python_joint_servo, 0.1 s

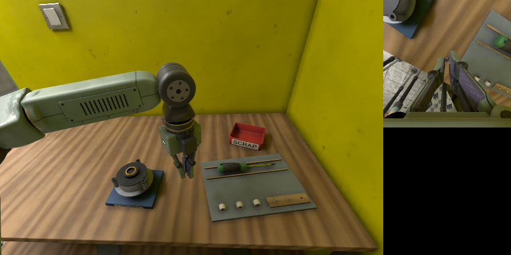R joints -58 111 78 111 66 93 -106, 660 -16 128, -1 0 -100, 77 -64 -1, 7. Torso joints 608. Base. Camera 359 -165 511, 75 30 -58, 33 -94 -6
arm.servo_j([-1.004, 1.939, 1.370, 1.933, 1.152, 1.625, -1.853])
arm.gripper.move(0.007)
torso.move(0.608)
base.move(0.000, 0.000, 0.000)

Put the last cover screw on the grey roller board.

arm.servo_j([-0.824, 1.941, 1.413, 1.866, 1.173, 1.602, -1.885])
arm.gripper.move(0.000)
